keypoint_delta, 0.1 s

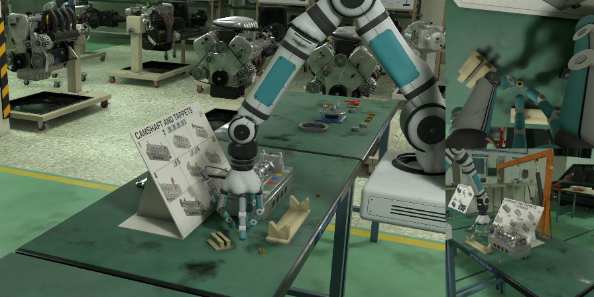R 62 640 1484, 0 100 0, 94 0 33, 26, tips 0 -21 146, 112 -37 129, 12 17 146, -13 17 147, -113 -37 129. Base. Camera 674, 1 29 96, 100 -3 0

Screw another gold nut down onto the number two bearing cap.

R500516500504499501496499498t500500500i501499499m500500500r500500500l500500500 B500500500
